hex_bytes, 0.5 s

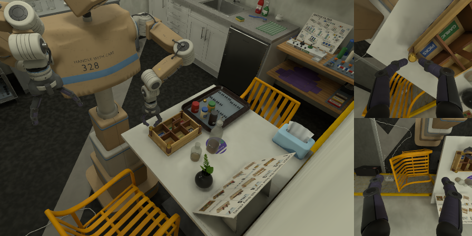R -365 542 528, 1 100 0, 77 0 64, 126, tips 0 -74 146, 0 74 147. L -83 898 810, 0 100 -1, 100 0 -6, 22, tips 0 20 145, 0 -19 145. Base. Camera 1947, 5 72 69, 100 -6 0

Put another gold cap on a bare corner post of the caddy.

7FE805800800800800000800800800800800800B53B456D280B80D442C2880081D8118007D580B800800800
